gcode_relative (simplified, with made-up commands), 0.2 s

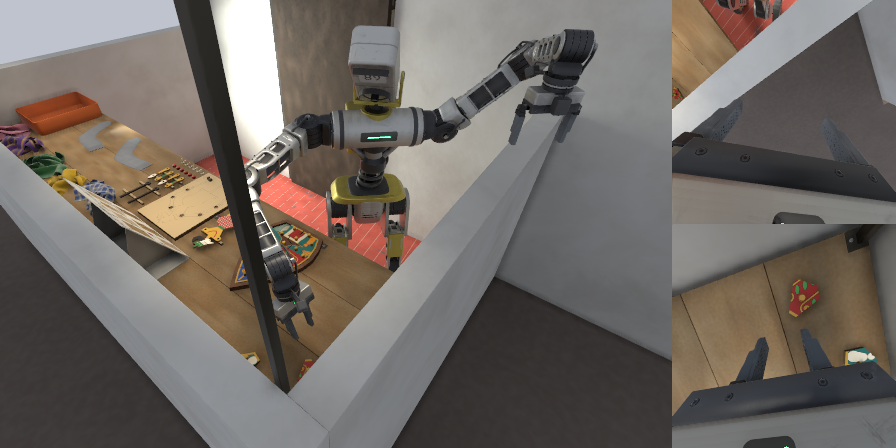R 587 -269 112, 23 21 -95, 68 -74 0, 46. L 377 339 539, 0 0 -100, 0 100 0, 110. Base. Camera 1135 -212 960, -75 5 -66, 8 100 -1

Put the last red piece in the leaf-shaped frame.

T1 G91 G1 X31.4 Y3.9 Z-13.8 A1.2 B-1.2 C-13.0 S46.2
